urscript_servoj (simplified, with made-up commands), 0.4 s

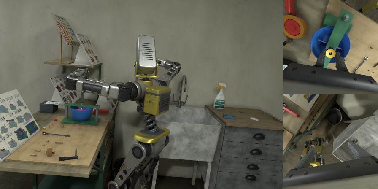R joints 3 115 22 116 -57 99 -147, 308 -349 298, 0 0 -100, 0 -100 0, 110. L joints 97 38 -86 94 -84 98 -77, 467 164 181, 0 0 -100, -73 69 0, 30. Torso joints 414. Base. Camera -757 1244 580, 54 -82 -20, -82 -56 9
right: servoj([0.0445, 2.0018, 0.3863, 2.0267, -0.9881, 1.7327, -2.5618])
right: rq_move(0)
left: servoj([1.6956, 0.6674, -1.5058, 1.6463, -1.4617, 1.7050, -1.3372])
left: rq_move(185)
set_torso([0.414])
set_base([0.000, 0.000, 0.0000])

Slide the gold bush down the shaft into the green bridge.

left: servoj([1.6726, 0.6681, -1.5157, 1.6524, -1.4818, 1.6817, -1.3348])
left: rq_move(255)
set_base([0.000, 0.000, 0.0004])
